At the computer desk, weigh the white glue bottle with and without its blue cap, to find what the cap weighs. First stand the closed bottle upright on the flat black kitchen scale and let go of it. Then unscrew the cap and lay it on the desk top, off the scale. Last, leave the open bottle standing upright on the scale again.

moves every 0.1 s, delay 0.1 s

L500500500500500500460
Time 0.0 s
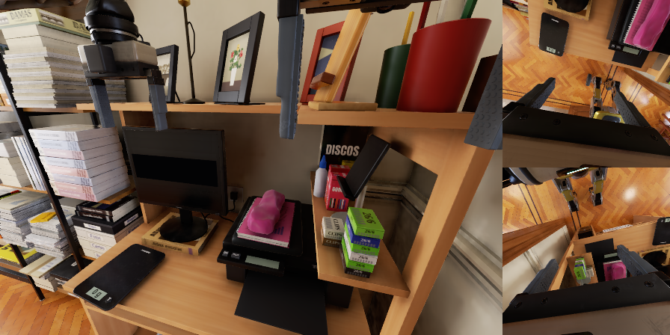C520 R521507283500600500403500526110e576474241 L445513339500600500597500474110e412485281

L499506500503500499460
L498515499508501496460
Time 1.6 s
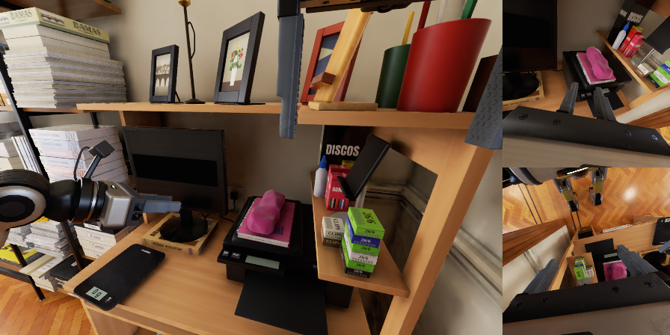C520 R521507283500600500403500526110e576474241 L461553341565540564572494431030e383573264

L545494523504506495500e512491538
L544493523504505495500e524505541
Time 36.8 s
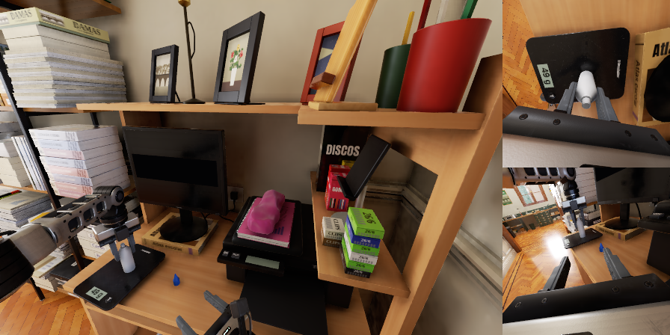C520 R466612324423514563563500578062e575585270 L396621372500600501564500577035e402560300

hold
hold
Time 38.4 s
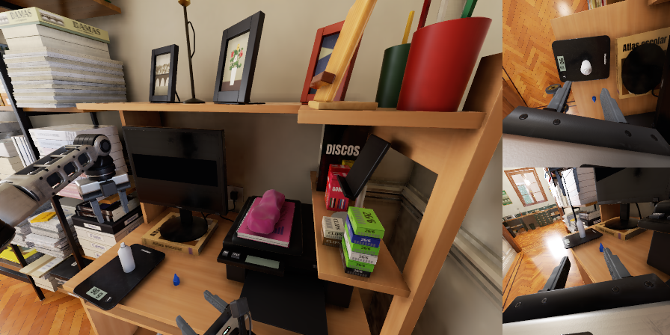C520 R466611324423514563563500578062e575585271 L396583372500600501563499577054e399545301

hold
hold
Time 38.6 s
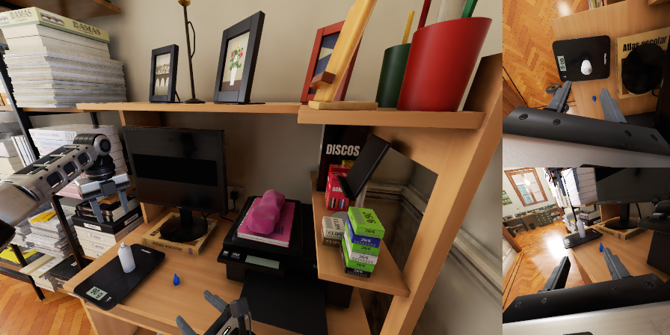C520 R466611324423514563563500578062e575585271 L396583372500600501564499577054e400545301

hold
hold
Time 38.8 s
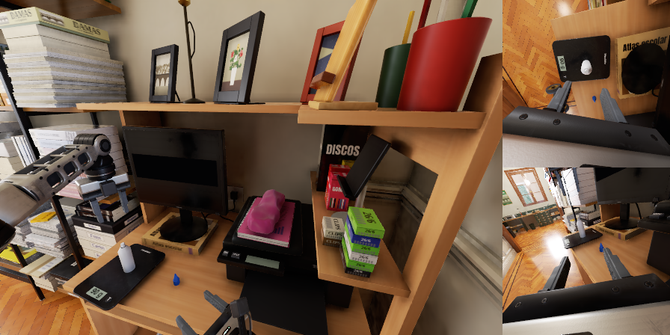C520 R466611324423514563563500578062e575585271 L396583372500600501564499577054e400545301

hold
hold
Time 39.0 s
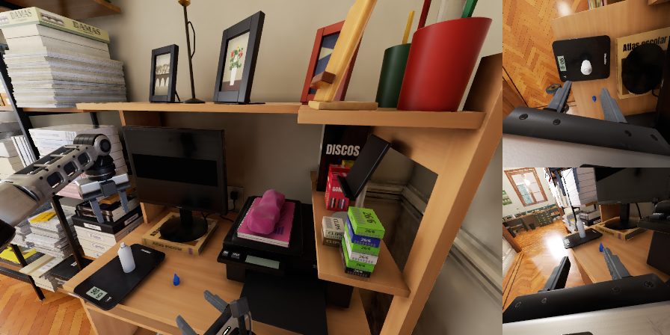C520 R466611324423514563563500578062e575585271 L396583372500600501564499577054e400545301

hold
hold
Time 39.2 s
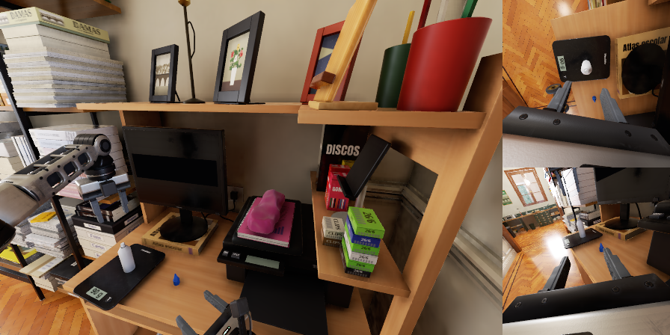C520 R466611324423514563563500578062e575585271 L396583372500600501564499577054e400545301

done
